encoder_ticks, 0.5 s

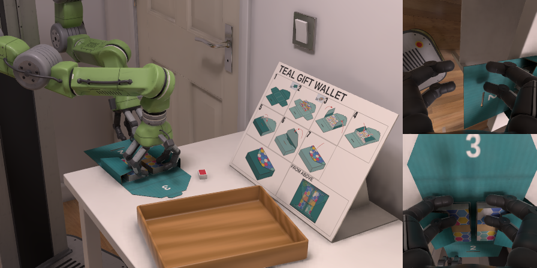R joints -22 4 56 34 142 124 -92, 494 -4 13, -13 4 -99, -33 -95 0, 44, tips 18 -30 131, 18 30 130, -18 30 131, -18 -29 131. L joints -16 -51 28 121 154 91 -30, 307 128 -2, 35 -12 -93, 88 -30 37, 43, tips 18 30 131, 18 -30 131, -18 -30 130, -18 30 131. Torso joints 712. Base. Camera 1469 -1051 747, -56 72 -41, 79 61 -1
1795,2094,2688,2429,3661,3464,1006,44,18,-30,131,18,30,130,-18,30,131,-18,-29,131,1866,1463,2369,3429,3802,3082,1708,43,18,30,131,18,-30,131,-18,-30,130,-18,30,131,712,0,0,2048

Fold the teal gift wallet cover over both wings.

1795,2093,2686,2431,3663,3460,1008,44,18,-30,131,18,30,130,-18,31,132,-18,-31,131,1879,1521,2379,3376,3797,3102,1693,44,18,29,130,18,-30,131,-18,-29,131,-18,30,131,711,0,0,2048
